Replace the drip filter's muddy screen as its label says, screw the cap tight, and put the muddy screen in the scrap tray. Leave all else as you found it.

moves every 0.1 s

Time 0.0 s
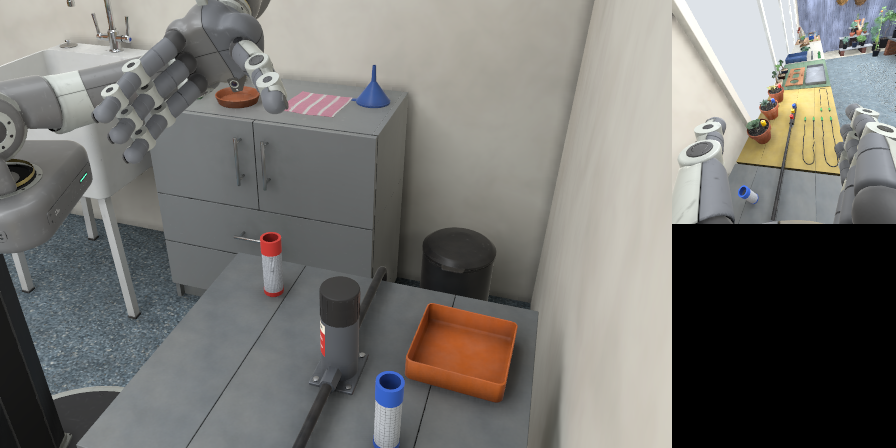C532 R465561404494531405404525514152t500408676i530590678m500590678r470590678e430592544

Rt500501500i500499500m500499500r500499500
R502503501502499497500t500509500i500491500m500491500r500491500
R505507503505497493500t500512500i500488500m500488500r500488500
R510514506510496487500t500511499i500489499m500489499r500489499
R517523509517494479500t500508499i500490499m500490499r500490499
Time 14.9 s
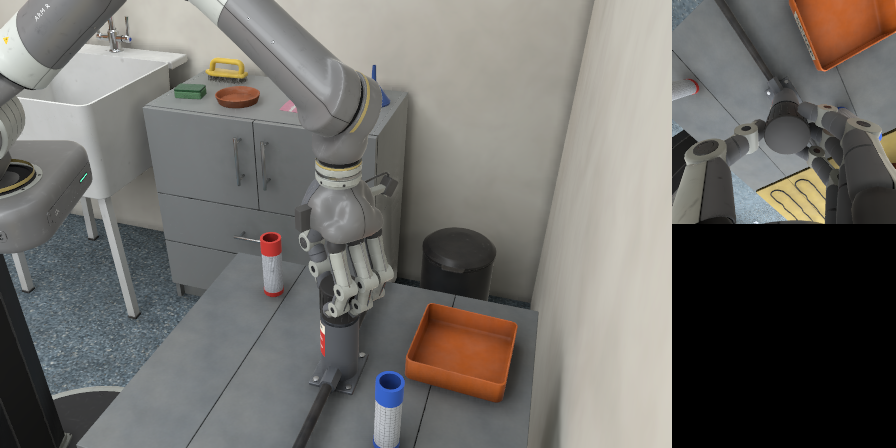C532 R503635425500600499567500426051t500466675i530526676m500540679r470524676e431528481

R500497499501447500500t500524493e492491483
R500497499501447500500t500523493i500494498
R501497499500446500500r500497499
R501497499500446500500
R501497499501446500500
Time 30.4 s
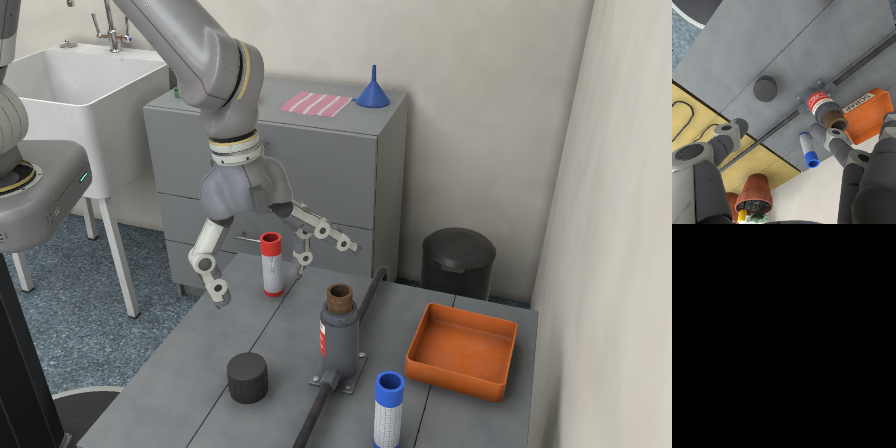C532 R478623417514599493591490540081t500440676i530625657m500544678r470624657e398504468

R510493505502533489500t500510500m500495500
R510494506503533489500t500509500m500496500
R511495506505533488500t500511500
R511497506506532488500t500502500m500499500
R511498506506531488500t500507499i500497502m500487497r500497502
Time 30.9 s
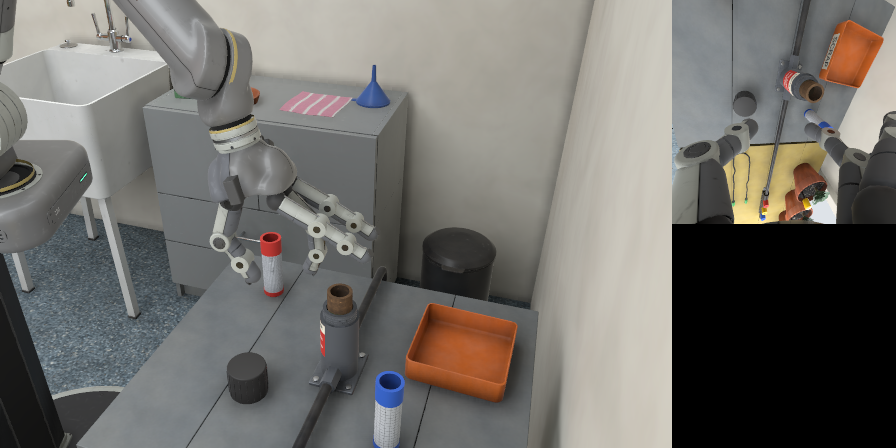C532 R484620420528595487592469477063t500453676i530625657m500539678r470624657e394502473

R511500506507532487500t500503500i500500499m500499500r500500499
R512501506509531487500t500505500i500501499r500501499
R512503505510530486500t500502500m500503501
R511504505511530486500t500504500m500503500
R511505506512530486500t500503500m500502500
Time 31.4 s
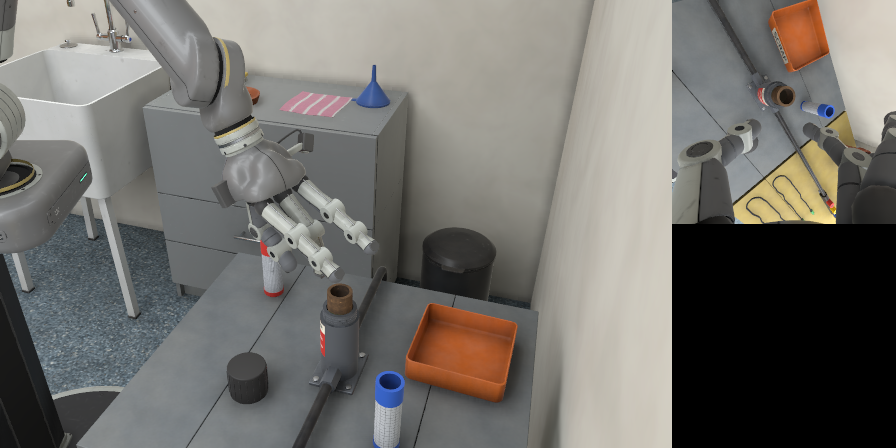C532 R491621423542589482552460425056t500457676i530625656m500537678r470625656e393502477

R511506505513529485500
R510507504514528485500t500501500
R508506503512523487500
R505505503509515491500
R503504502506510494500
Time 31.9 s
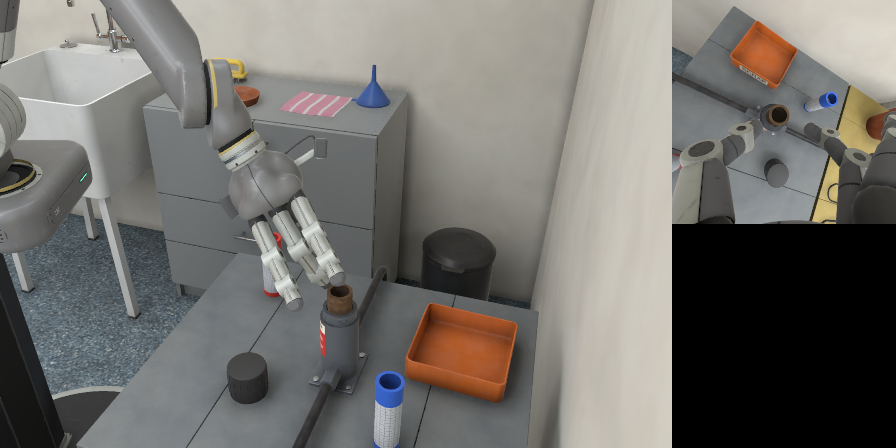C532 R496625425554582479502473404056t500459676i530625657m500538678r470625657e395502476

R503502501506509494500
R503502501506508494500
R503503501505508495500
R502504501505507496500
R502503502504505497500
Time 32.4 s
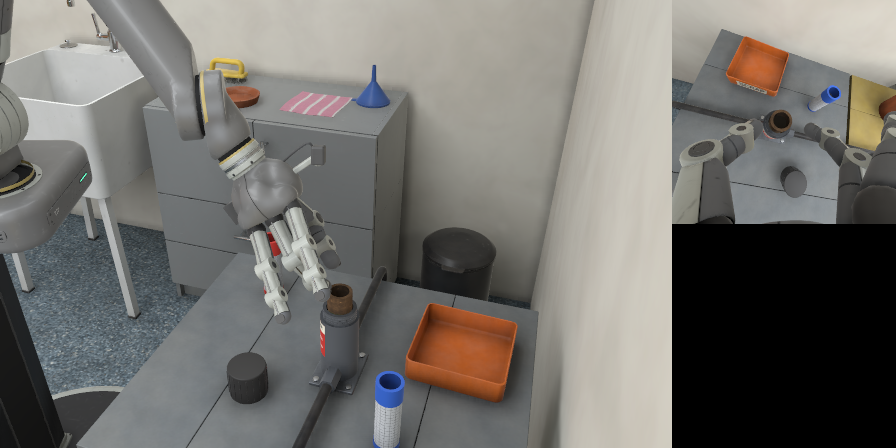C532 R498627426558578478484484403056t500459676i530625657m500538678r470625657e394502468

R502501499503505497500
R502502500503504497500
R501503501503503497500e494502476
R501502500503504497500
R502502500503504497500
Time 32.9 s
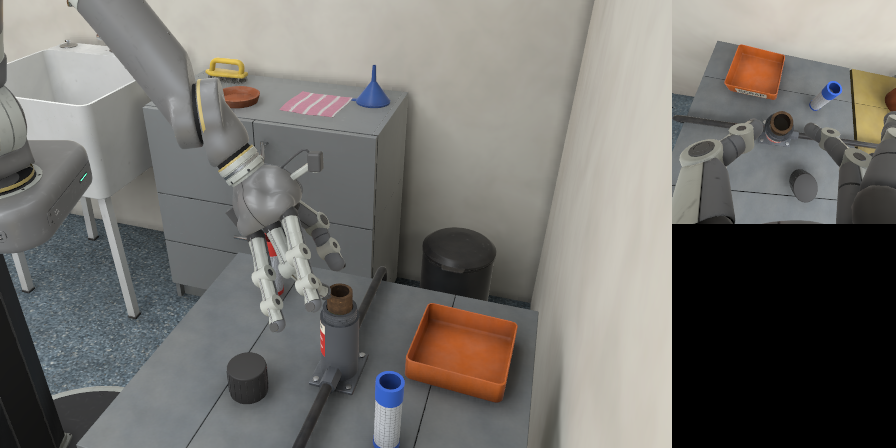C532 R499628425560576477475491404056t500459676i530625657m500538678r470625657e391503458

R502502502503504498500
R502503500503504498500
R502503500503504497500
R503508499503504497500
R505515499503503497500
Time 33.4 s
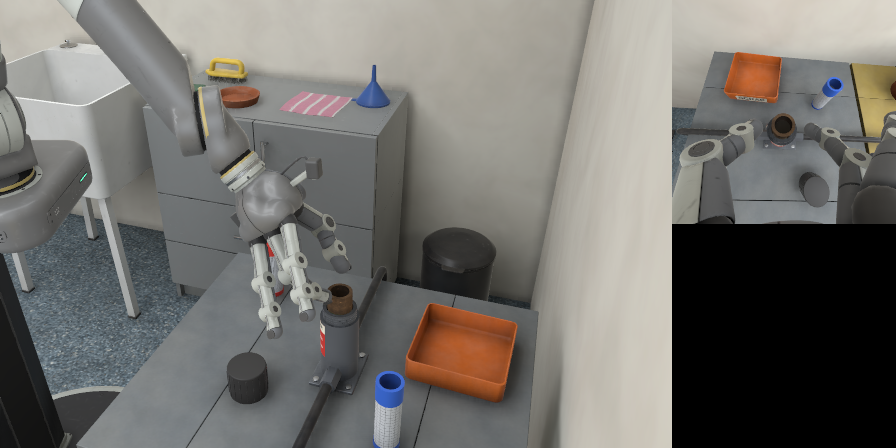C532 R500630426562575476467497406056t500459676i530625657m500538678r470625657e392505452

R506517499503502498500
R505514498
R503509499
R502504500
hold
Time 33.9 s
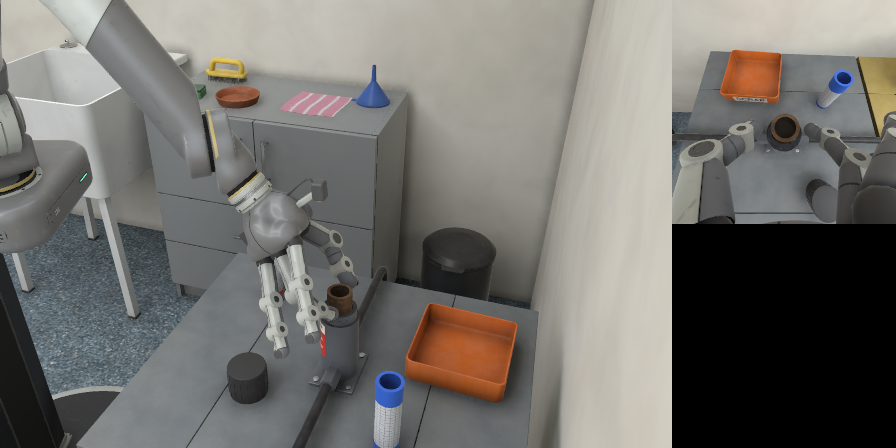C532 R502637425563574477466500406056t500459676i530625657m500538678r470625657e396509444

hold
Rt500502500m500498500
R500501500t500511500m500489500
Rt500512500m500488500
Rt500512500m500488500
Rt500508500m500494500
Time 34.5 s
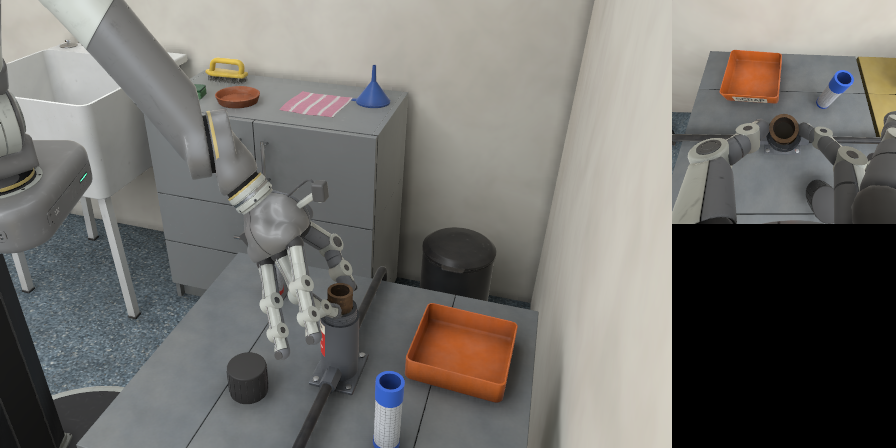C532 R502637425563574477466500406035t500469676i530625657m500528678r470625657e396510443

Rt500504499i500498502m500494498r500498502
Rt500510497i500493506m500482494r500493506
Rt500516494i500493506m500472489r500493506
R500499500t500518494i500492506m500472489r500492506
R499495500t500520493i500492506m500471488r500492506
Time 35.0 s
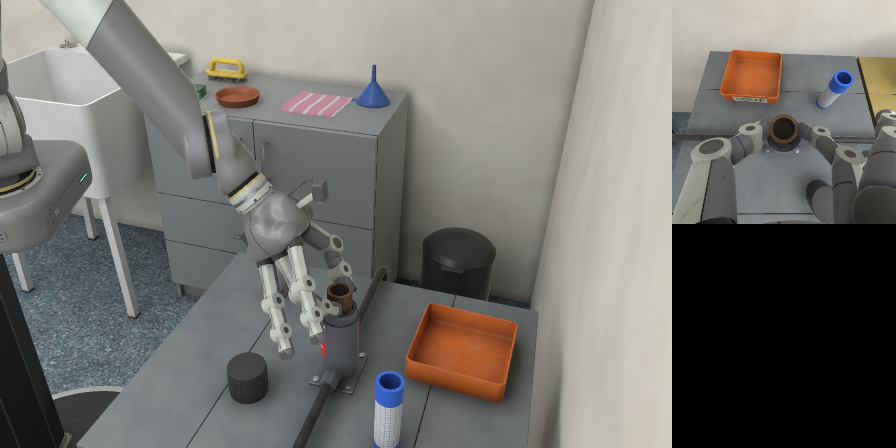C532 R502637425563574477466500406031t500471676i530618663m500525678r470618663e396509443

R499490500t500519493i500492506r500492506
R500481500i500492505r500492505
R500472500499500500500i500492505r500492505
R500475500i500492505r500492505
R500484501i500492505r500492505
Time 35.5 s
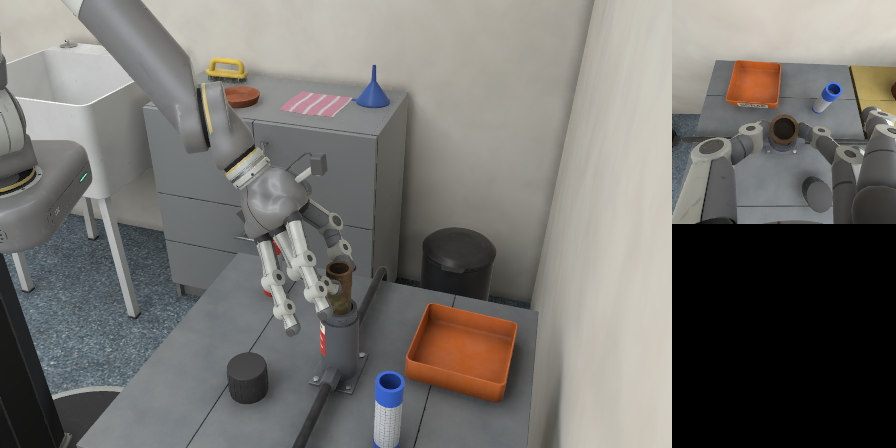C532 R502626425563574477466500406030t500472675i530606671m500526678r470606671e391504454

R500491500i500492505r500492505
R500493499
R499492500
R500492500
R500494500
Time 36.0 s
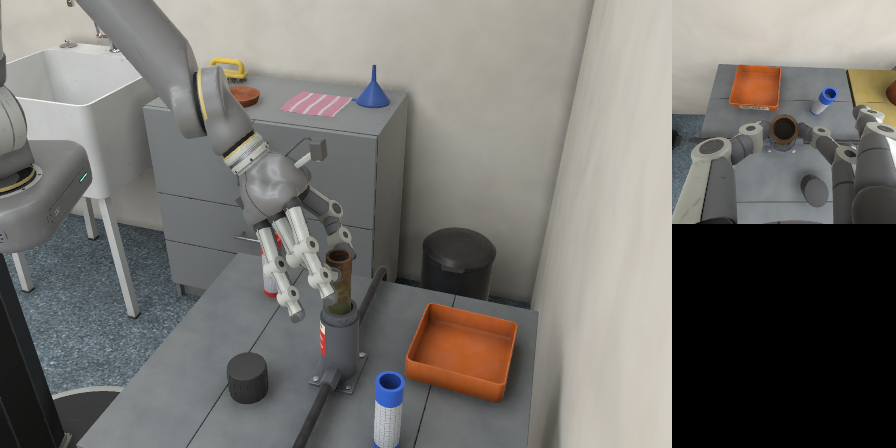C532 R502622425563574477466500406030t500472675i530598675m500526678r470598676e390502461

R499494500500500501500e502498519
R499492500e502498524
R502489501500500500500e502498524
R501490500e502499521
R501491499e501499519
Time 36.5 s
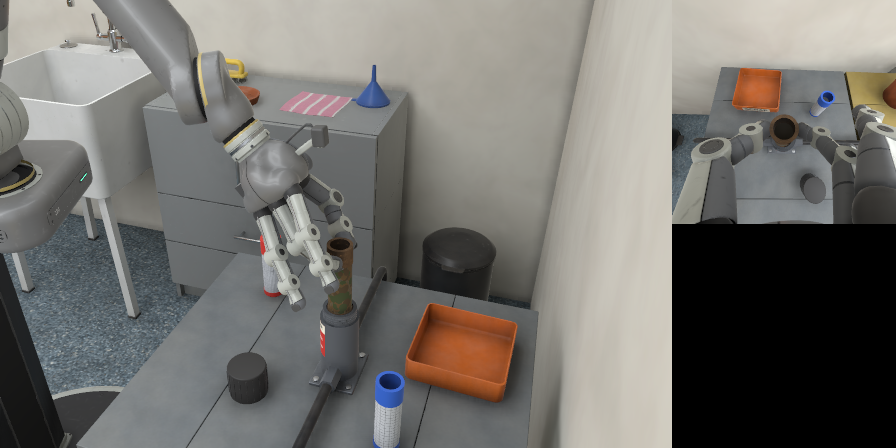C532 R502617425563575477466500406030t500472675i530598676m500526678r470598676e391501471

R502490500e500500514
R501491500e499499511
R501491499e498499508
R502491500e498499506
R503491500e499500506
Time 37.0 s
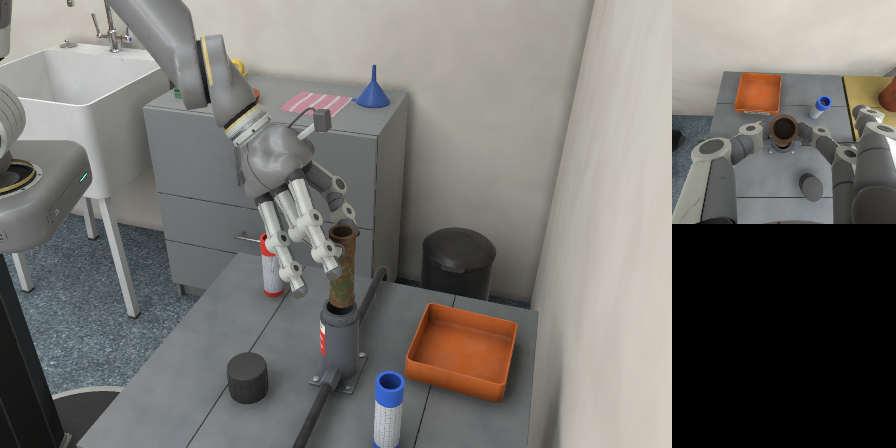C532 R503612425563575477466500406030t500472675i530598676m500526678r470598676e390500477

R515491502500499500500e508503509
R530492504500498500500e521508511
R543502506500497500500e533514508
R548513507499497500500e541519503
R549521507499497499500e543522498
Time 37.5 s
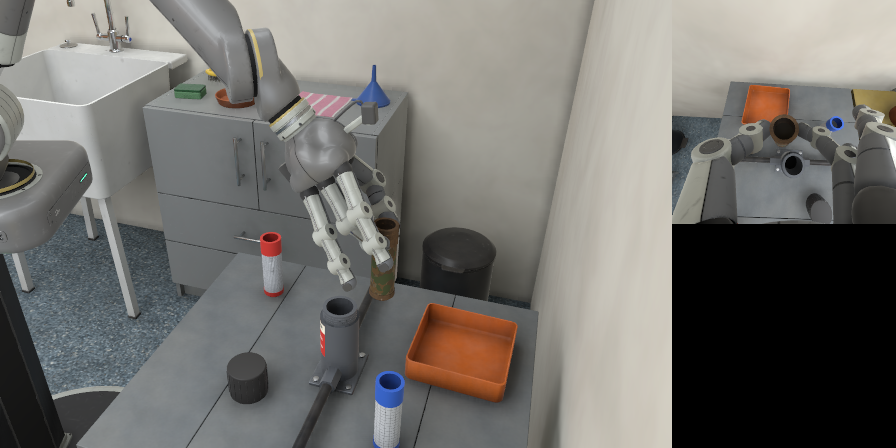C532 R521612428563575479469499405030t500472675i530598676m500526678r470598676e404507481

R548524507500497499500e542525495
R547527507500497499500e541528494
R545528507500496499500e538530494
R539526506500497499500
R532522504500498499500
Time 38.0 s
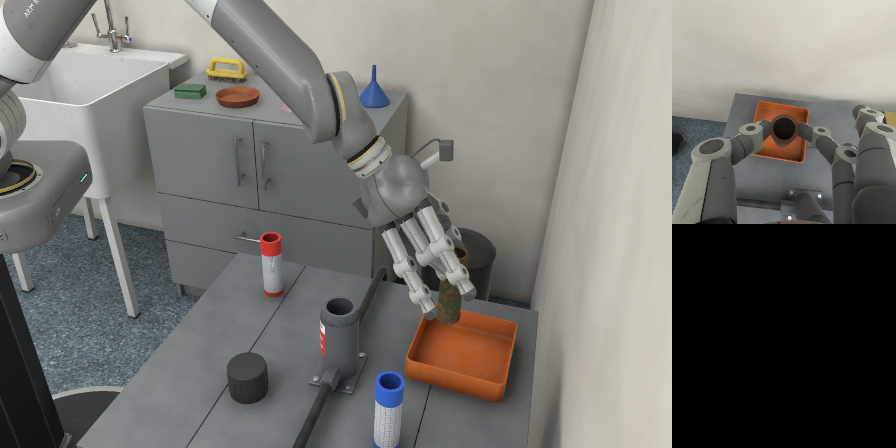C532 R546626431564575483475499403030t500472675i530598676m500526678r470598676e426523480

R519513502
R508506501
R502501500
hold
hold
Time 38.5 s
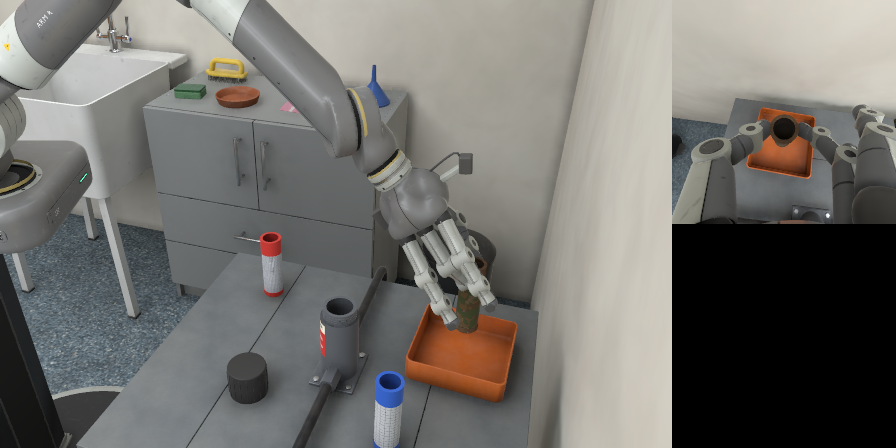C532 R551630432565574484476499403030t500472675i530598676m500526678r470598676e431527479

hold
hold
hold
R500504500501499500500
R500509500
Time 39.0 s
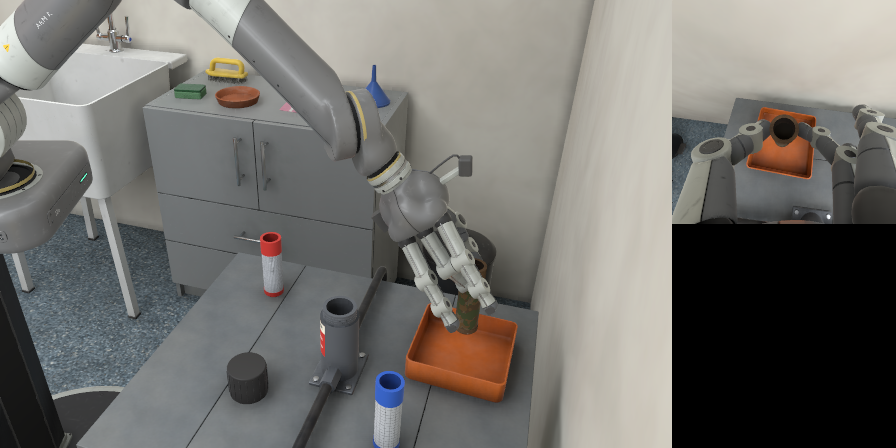C532 R551631432565574485477500403030t500472675i530598676m500526678r470598676e431527478

R500517500
R500524500
R500525500
R499522499
R499516500
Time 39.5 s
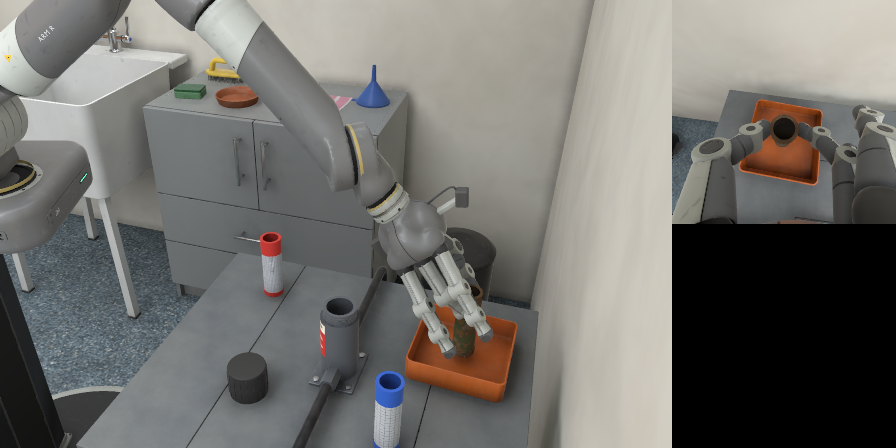C532 R551644432565575485477500403030t500472675i530598676m500526678r470598676e434531471

R500509501
R500504501
R500502500t500514496m500477492r500501499
Rt500505499m500492498r500500499
Rt500499500m500501500r500500501
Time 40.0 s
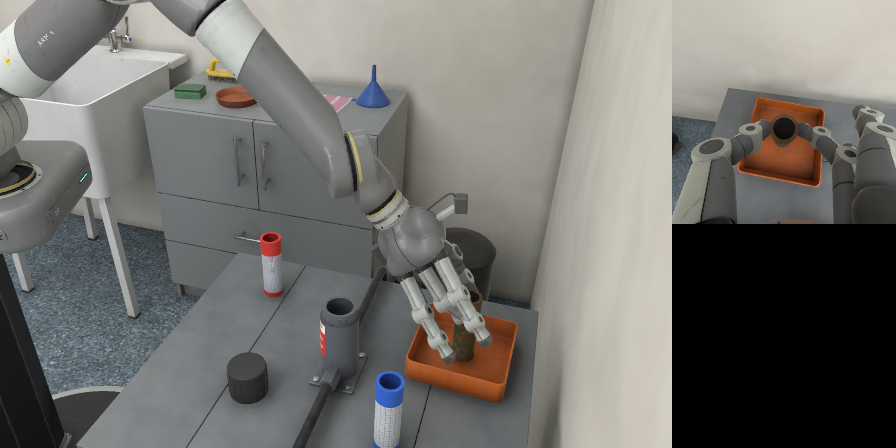C532 R552645432565574485477500403032t500471676i530598676m500526678r470598675e434532468

Rt500498500m500502500r500500501
Rt500497500m500503500
Rt500496500m500503500r500498500
Rt500489500i500513492m500510500r500516490
Rt500491500i500520487r500526483
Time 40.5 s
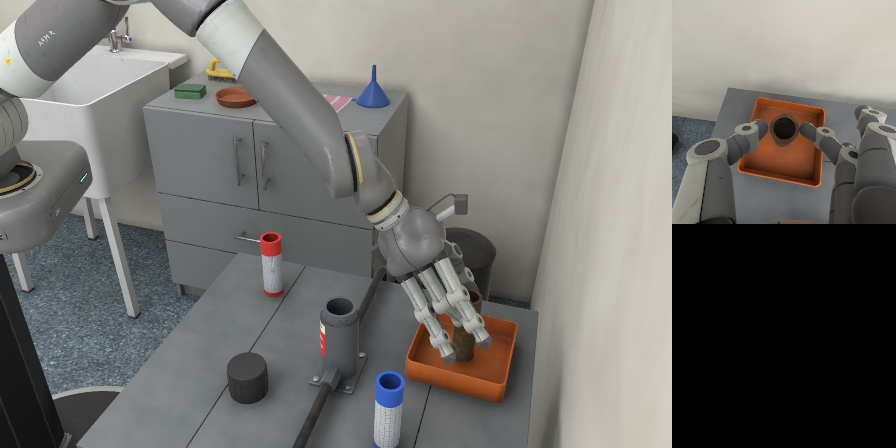C532 R552645432565574485477500403047t500464676i530604672m500534678r470602674e434532468

Ri500519487
Ri500514489r500511492
Ri500509493r500505496
Ri500506495r500505496
Rr500505496
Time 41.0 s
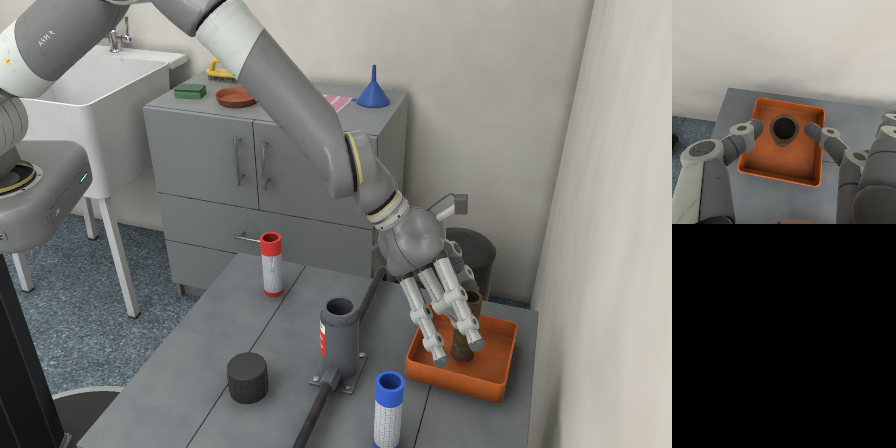C532 R552645432565574485477500403055t500460676i530624658m500538678r470620661e434532468

Rr500505495
Ri500504497
R499499500t500499500m500501500
R498494501i500504497
R496487501i500501499r500501499
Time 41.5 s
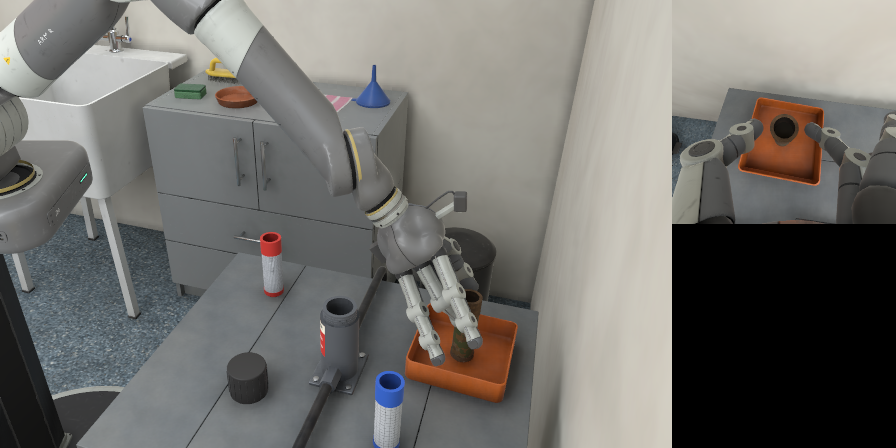C532 R551644432565574485477500403057t500459676i530626656m500539678r470624657e434531469

R491476504t500499500
R483467507500499501500
R471467513500497502500i500502498
R460473519500497502500
R452482523501497502500
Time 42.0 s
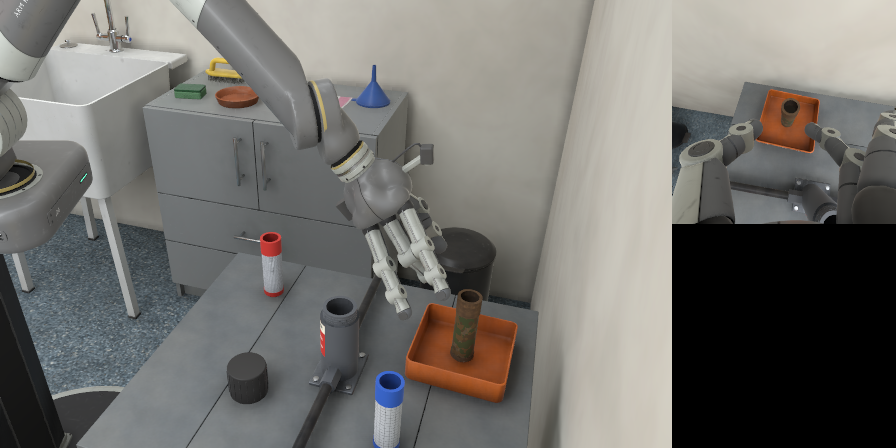C532 R536628439564575487481500402057t500459676i530622659m500539678r470624657e420518475

R447491526501496503500
R446498527501496503500
R448502527501496503500
R454504523500497503500
R462505520500497503500
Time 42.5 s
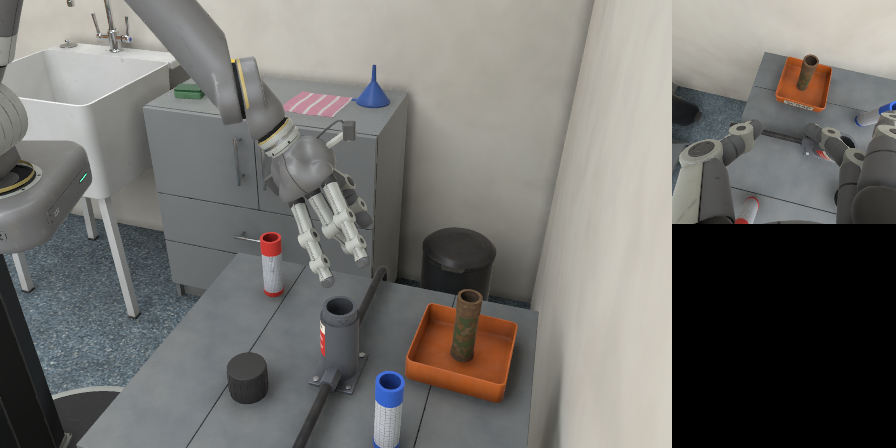C532 R509627453562578491487500401057t500459676i530622659m500539678r470624657e398504473

R466506519501497503500
R470506515501498502500e480493487
R475505512500498501500e484495485
R477505511500498501500e485496489
R478504512501498502500e486496495
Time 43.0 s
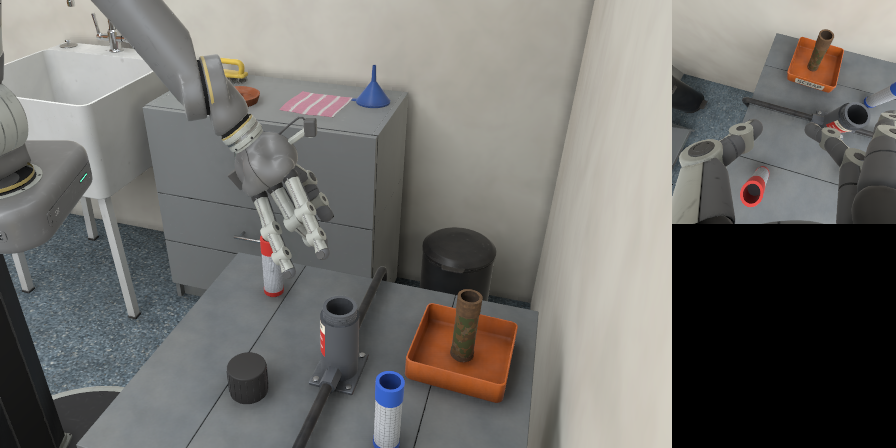C532 R494629461560580494491499400057t500459676i530622659m500539678r470624657e388500468

R477504512501498502500e487496499
R468506517501497502500e481494502
R456509523500497502500e475493507
R454508523500497502500e474494510
R464507519501497502500e480495510
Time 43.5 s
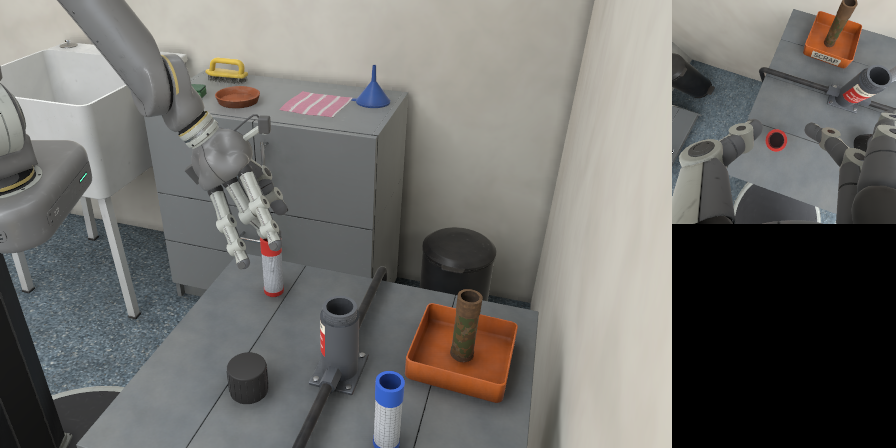C532 R474632472558581497496500400057t500459676i530622659m500539678r470624657e376497470

R482505510e490498506
Re498500502
R500500500
hold
hold
